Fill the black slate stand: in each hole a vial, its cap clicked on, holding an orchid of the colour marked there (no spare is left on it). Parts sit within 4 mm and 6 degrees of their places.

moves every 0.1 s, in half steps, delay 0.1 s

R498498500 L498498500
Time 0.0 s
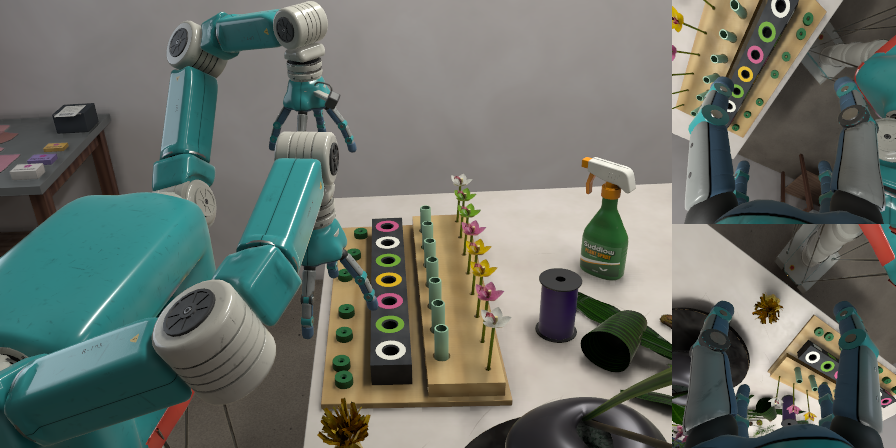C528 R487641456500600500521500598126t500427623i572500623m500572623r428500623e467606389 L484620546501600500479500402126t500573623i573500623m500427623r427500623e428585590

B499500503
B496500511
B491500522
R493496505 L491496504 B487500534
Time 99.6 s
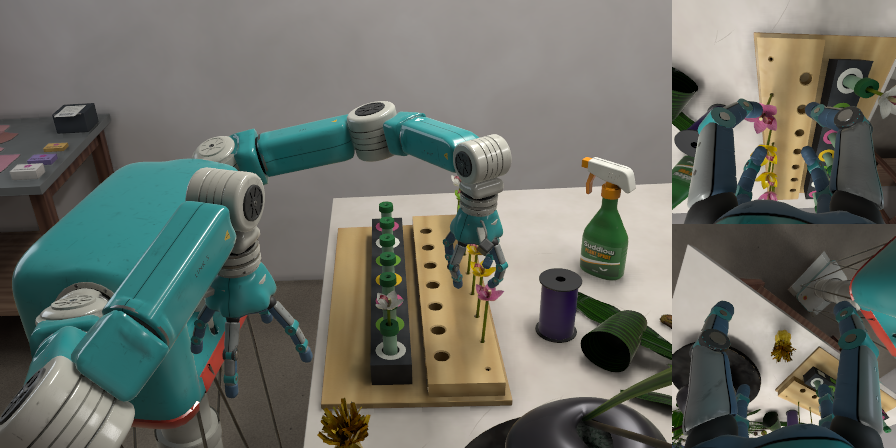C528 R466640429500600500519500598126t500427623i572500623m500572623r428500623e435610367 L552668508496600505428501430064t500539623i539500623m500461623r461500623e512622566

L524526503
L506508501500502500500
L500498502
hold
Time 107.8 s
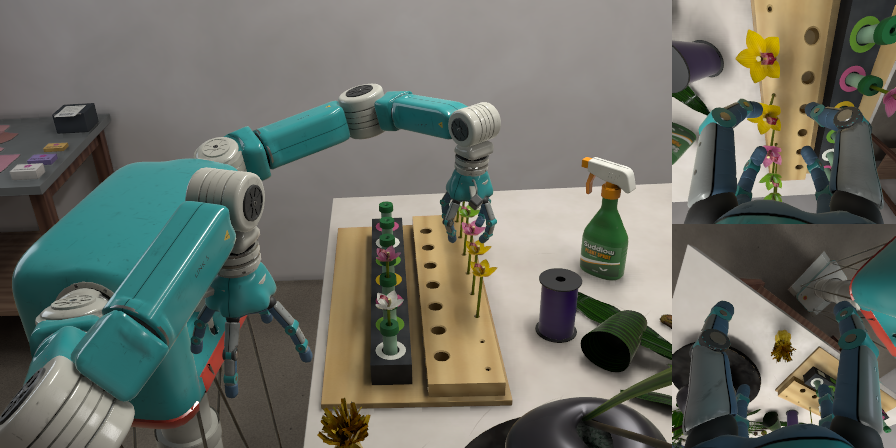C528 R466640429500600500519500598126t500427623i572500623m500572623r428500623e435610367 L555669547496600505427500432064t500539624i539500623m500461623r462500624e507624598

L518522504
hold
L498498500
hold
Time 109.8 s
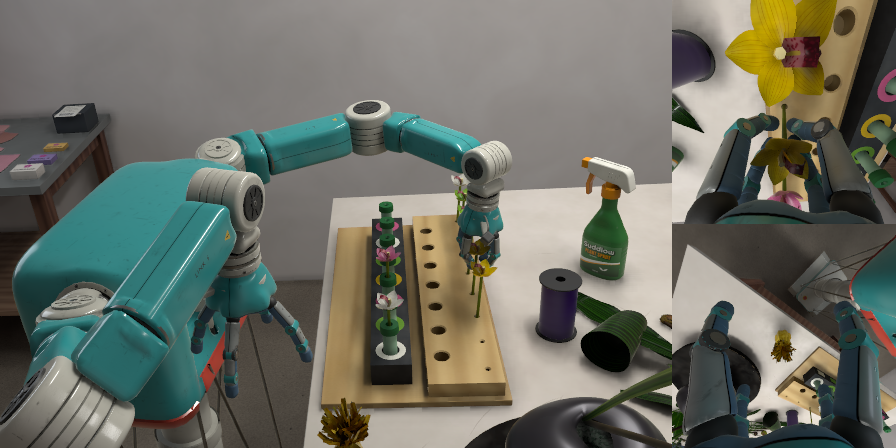C528 R466640429500600500519500598126t500427623i572500623m500572623r428500623e435610367 L558687548495600506426500432018t500512624i515500624m500481623r486500624e509632597

Lt500494500i494500500m500505500r507500500
Li495500500m500505500r506500500
Lt500501500i495500500m500505500r501500500
Lt500501499i494500499m500505500r500500499
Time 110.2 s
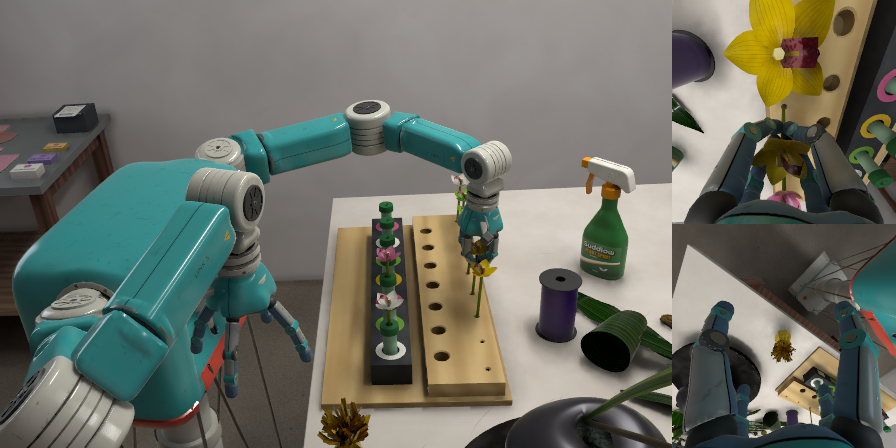C528 R466640429500600500519500598126t500427623i572500623m500572623r428500623e435610367 L558687548495600506426500432007t500507624i510500624m500487623r491500625e509632597

L500498502500498500500i494500499m500505500
Li499500499m500506500
L498492500m500506500r501500499
L498470498t500497499i494500497m500505497r506500497
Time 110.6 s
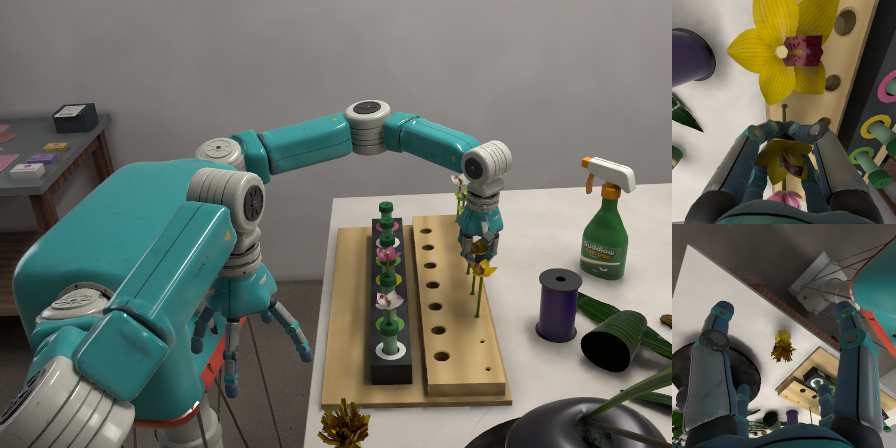C528 R466640429500600500519500598126t500427623i572500623m500572623r428500623e435610367 L558687548495600506427500432004t500509623i507500624m500491624r490500624e509632597

L498444498t500493497i488500494m500509494r512500494
L489424502t500489494i483500490m500514490r516500491
L476412507r516500491
L457418519498502498500
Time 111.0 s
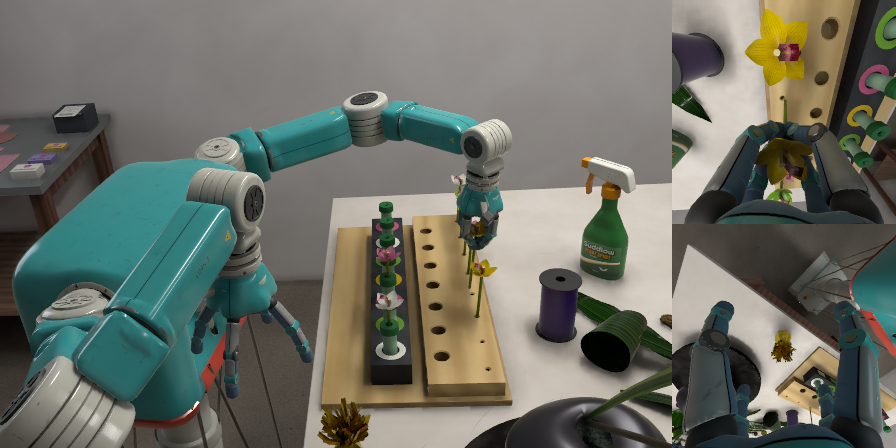C528 R466640429500600500519500598126t500427623i572500623m500572623r428500623e435610367 L557675548495600506427500432000t500507623i505500623m500493623r491500623e508627596

L438430529
L425442532497500497500
L417454530m500512492
L412466527498500498500
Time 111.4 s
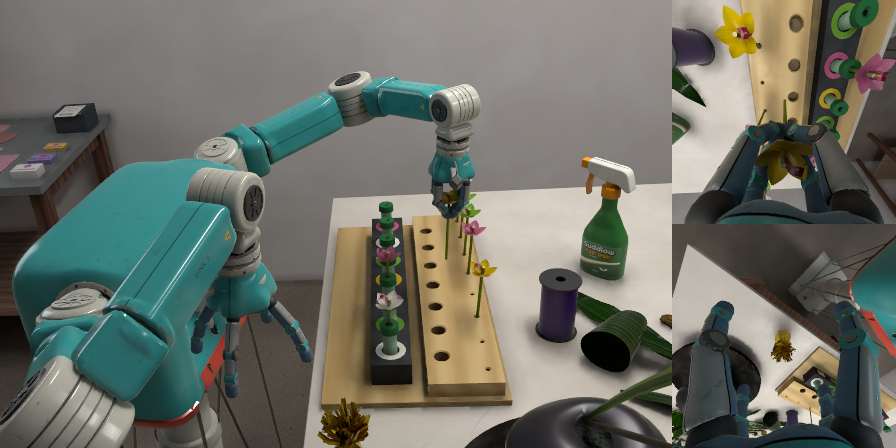C528 R466640429500600500519500598126t500427623i572500623m500572623r428500623e435610367 L543661554497600504427501432000t500507623i505500623m500494623r491500623e502620607

L408476524497500497500
L409488522
L411496521498500500500e454488549
L431506515498500500500e461490538
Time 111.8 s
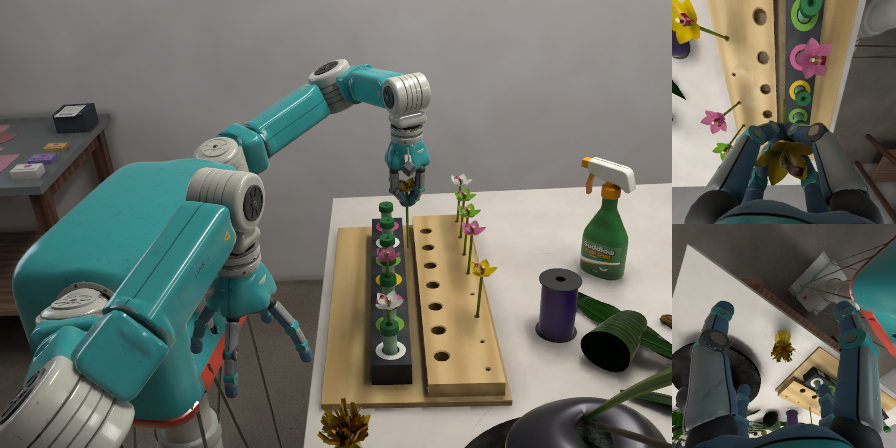C528 R466640429500600500519500598126t500427623i572500623m500572623r428500623e435610367 L524657559500600502427501432000t500507623i505500623m500493622r492500623e492617620

L453512508496498499500
L477508503
L493500503
Li485500491m499511493r516500490
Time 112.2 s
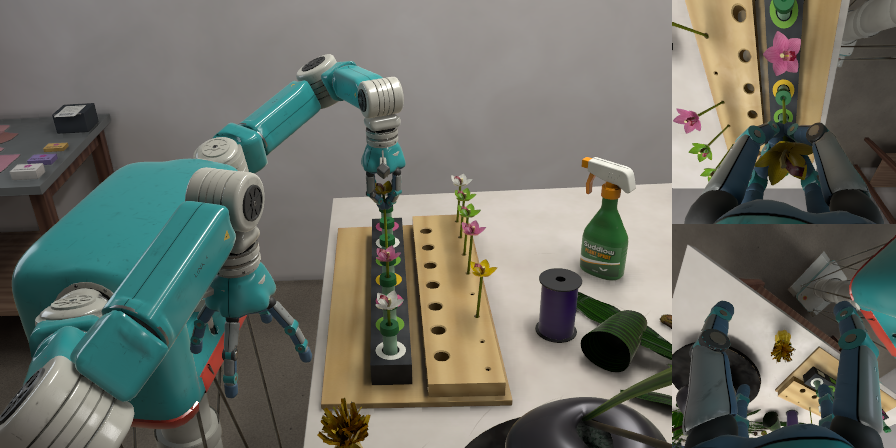C528 R466640429500600500519500598126t500427623i572500623m500572623r428500623e435610367 L515659561500600500427500431000t500507623i505500623m500493622r492500623e486615627

hold
hold
L500506500
L502512500
L502518500
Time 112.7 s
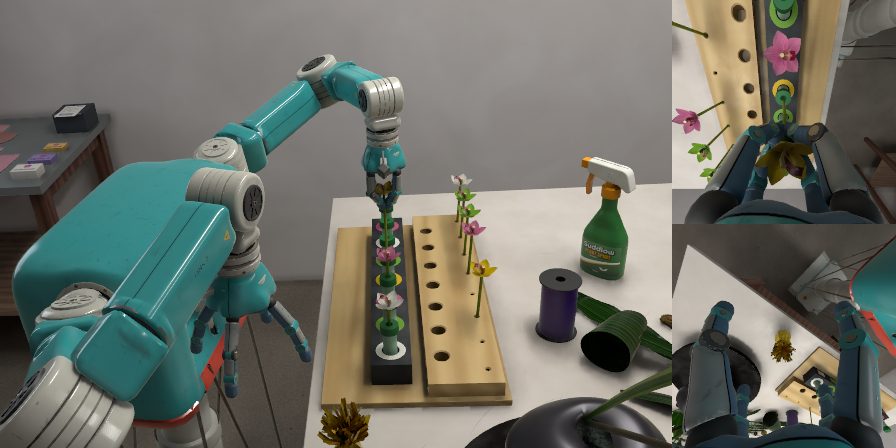C528 R466640429500600500519500598126t500427623i572500623m500572623r428500623e435610367 L515659561500600500427500431000t500507622i505500623m500493622r492500623e486616627

L500524500
L498544500502498500500t500491494m499511494
L498564498502494500500
L500578500
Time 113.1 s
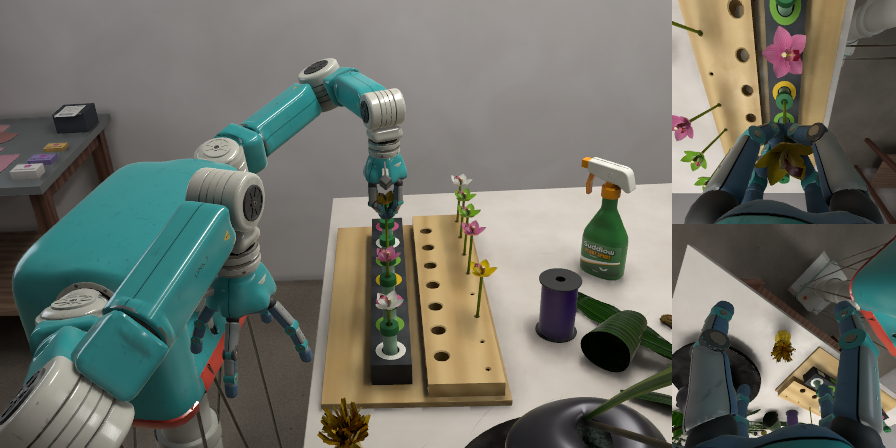C528 R466640429500600500519500598126t500427623i572500623m500572623r428500623e435610367 L516666561500600500428500431000t500507622i505500623m500493622r492500623e486618627

L500580500
L498570500
L498556502
L498532502
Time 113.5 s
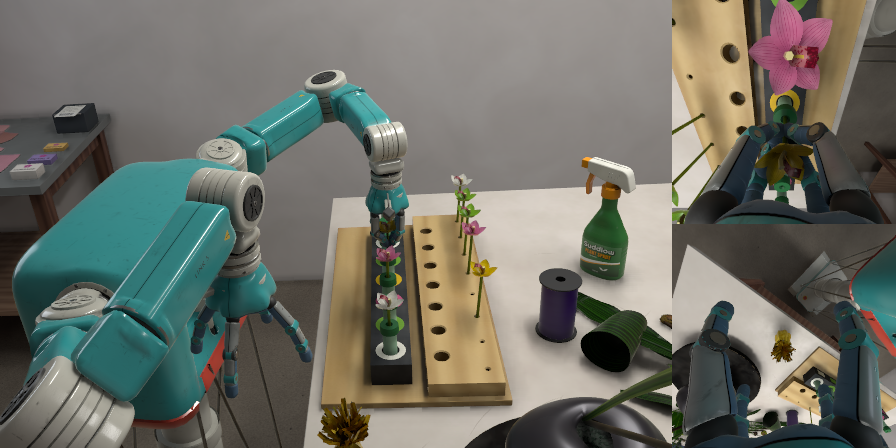C528 R466640429500600500519500598126t500427623i572500623m500572623r428500623e435610367 L516682560500600501429500430000t500506622i505500623m500493622r492500623e488625627

L498512500
Lm499511494
Lm499511494
Lt500494497i489500494m499508496r512500494
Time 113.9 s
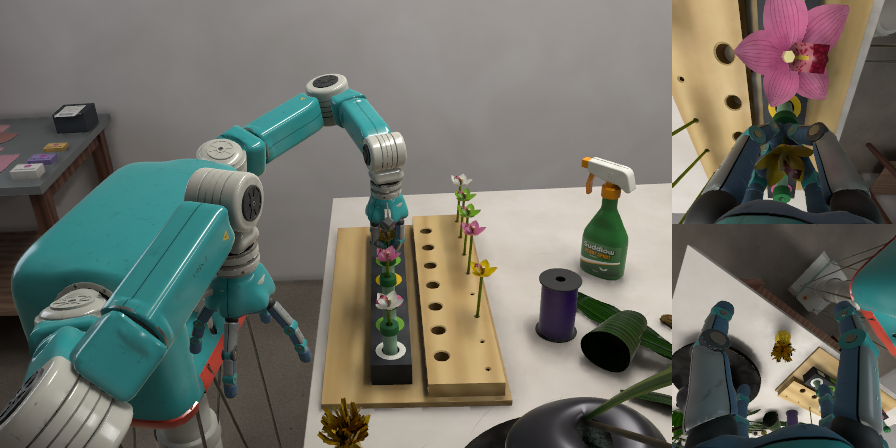C528 R466640429500600500519500598126t500427623i572500623m500572623r428500623e435610367 L516685560500600501429500430000t500506622i505500623m500493622r492500623e488626628

L500504502t500498499i496500498m500503499r504500498
L500500502t500501500i501500500m500499500r499500500
Lt500502500i502500500m500498500r498500500
L498500502t500503500i503500500m500497500r497500500
L498496500t500504500i504500500m500496500r496500500
L498492500t500513500i515500500m500488500r488500500
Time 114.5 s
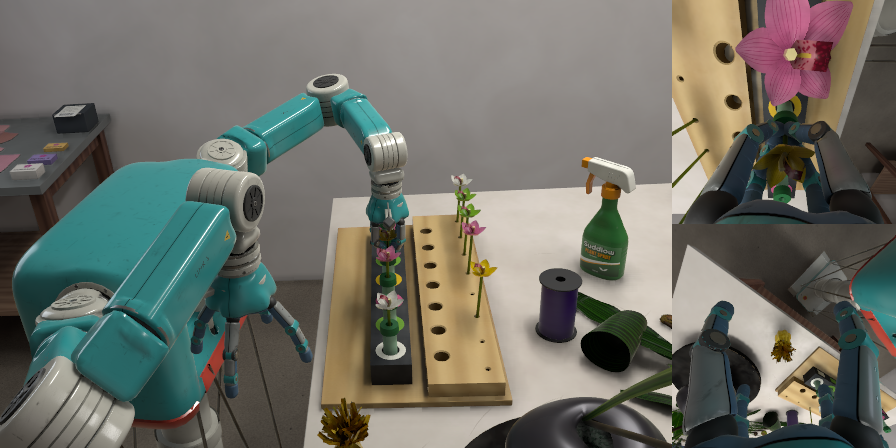C528 R466640429500600500519500598126t500427623i572500623m500572623r428500623e435610367 L516685560500600501429500430004t500509622i507500623m500491623r489500623e488626628

L498490500t500520501i522500500m500480500r481500500
L498488502t500525501i528500500m500474500r475500500
L500486502r481500500
L500482500t500510500m500487500
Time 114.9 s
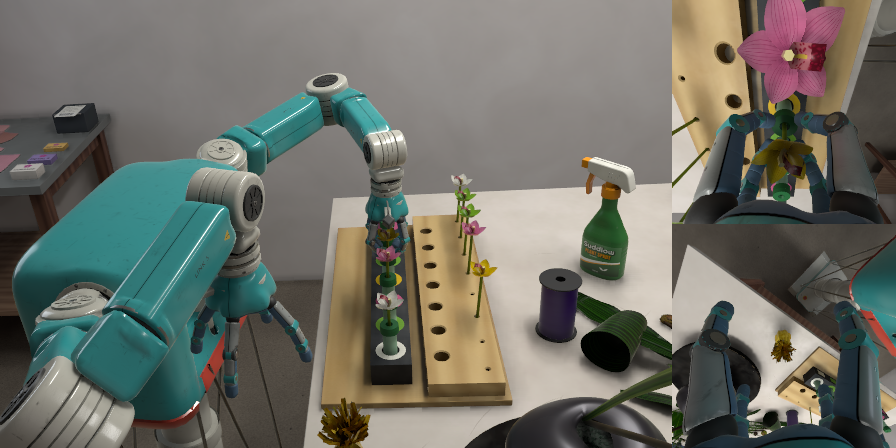C528 R466640429500600500519500598126t500427623i572500623m500572623r428500623e435610367 L515684560500600501429500430041t500528623i526500623m500474623r473500623e488626628

L498468500t500504500e499484496
L500454500e497476495
L516438504
L537430506
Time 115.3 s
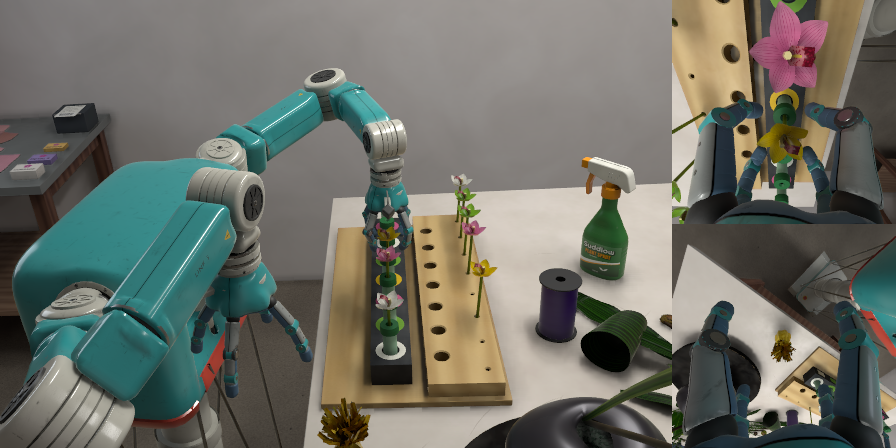C528 R466640429500600500519500598126t500427623i572500623m500572623r428500623e435610367 L516678560500600501429500430064t500539623i538500623m500462623r461500623e488622627

L570452510502502502500
L596482512503502503500
L608496514503502503500
L608498514504502501500
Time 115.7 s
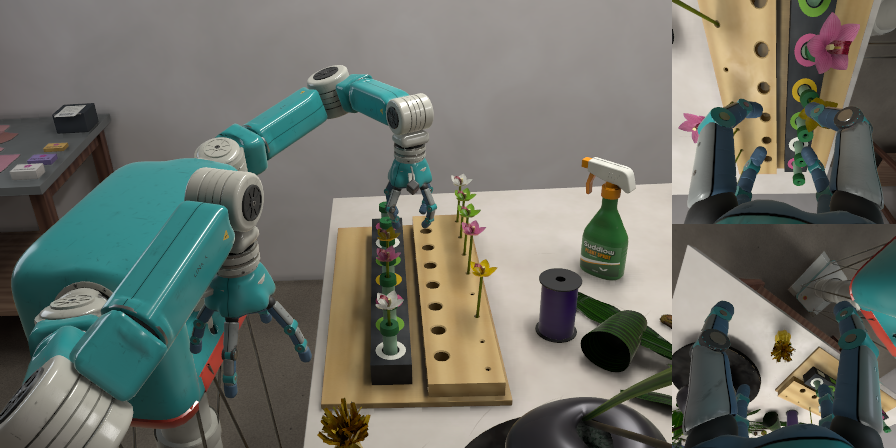C528 R466640429500600500519500598126t500427623i572500623m500572623r428500623e435610367 L530668562498600502428500430064t500539623i539500623m500461623r461500623e492621623

L603500515504502501500e541508448
L597502514504502501500e540504441
L573516511504502501500
L542530505502502500500
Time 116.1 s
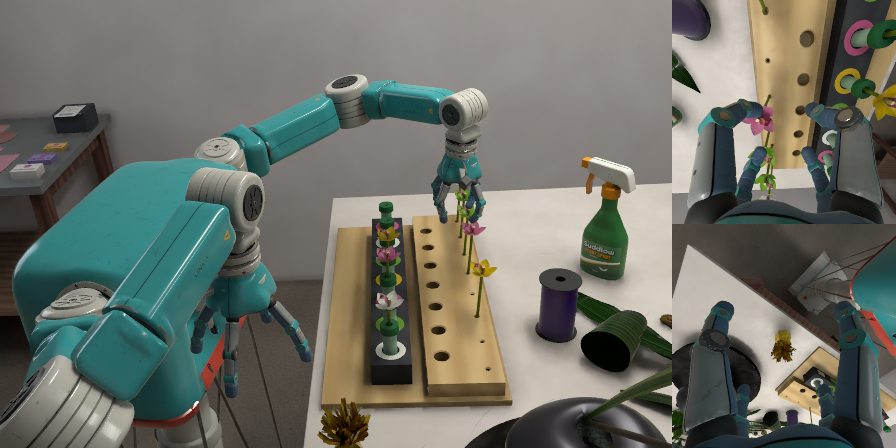C528 R466640429500600500519500598126t500427623i572500623m500572623r428500623e435610367 L553668566496600505427500431064t500539623i539500623m500461623r461500623e501623611

L518522504
hold
L498498502
hold
